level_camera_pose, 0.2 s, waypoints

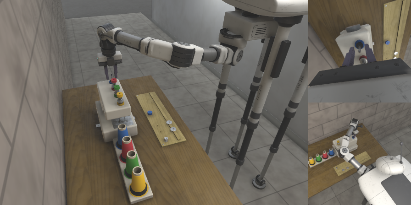R -212 554 1002, -1 100 0, 94 0 33, 31. Base. Camera 775, 0 58 81, 100 0 0
R447638500499600500594500533031 B500500500

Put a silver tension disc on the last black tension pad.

R449630500500600500594500534038
